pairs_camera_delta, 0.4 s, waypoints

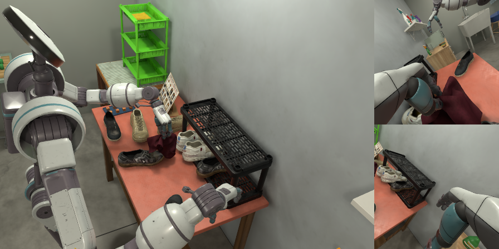R 140 324 1258, 5 70 71, 68 -55 49, 108, tips 21 -6 153, 30 122 155, 6 122 154. L -127 62 1847, 9 87 48, -66 -31 69, 2, tips 22 -38 153, 32 -62 155, 7 -59 154. Base. Camera 1399, 7 -79 -61

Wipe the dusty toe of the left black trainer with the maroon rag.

R: position x=+0 y=+0 z=+0 grip=+1 thumb thumb_x=+0 thumb_y=-1 thumb_z=+0 index index_x=+0 index_y=-1 index_z=+0 middle middle_x=+0 middle_y=+0 middle_z=+0 | L: position x=-30 y=-31 z=+29 rotation rx=-4.7 ry=+15.5 rz=+10.2 grip=-2 thumb thumb_x=+2 thumb_y=-25 thumb_z=-8 index index_x=-3 index_y=+17 index_z=-8 middle middle_x=+0 middle_y=+6 middle_z=-3 | base forward=+0 left=+0 turn_left=+0.0
